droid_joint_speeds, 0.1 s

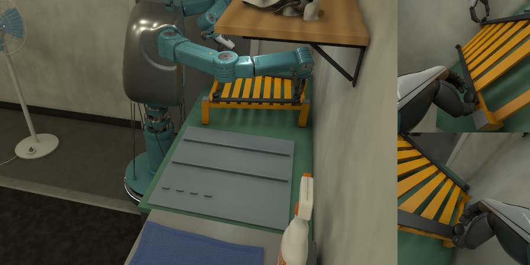R joints 98 55 -80 56 116 -76 -60, 605 -398 161, 0 0 -100, 52 85 0, 36, tips 15 21 124, 24 72 125, 6 72 125. L joints 111 8 -92 129 63 -95 109, 364 -38 161, 0 0 -100, -97 23 0, 36, tips 15 -21 124, 24 -72 125, 7 -72 126. Torso joints 235. Base. Camera 70 -1638 852, 8 82 -57, 99 -10 -1

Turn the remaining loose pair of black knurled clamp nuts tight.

[-0.04, 0.01, 0.00, 0.02, 0.00, 0.04, 0.00, 0.70, 0.000, 0.000, 0.000, 0.000, 0.000, 0.000, 0.000, 0.000, 0.000, -0.04, 0.00, -0.05, 0.01, -0.06, 0.01, 0.02, 0.71, 0.000, 0.000, 0.000, 0.000, 0.000, 0.000, 0.000, 0.013, 0.000, 0.000, 0.000, 0.000, 0.00]
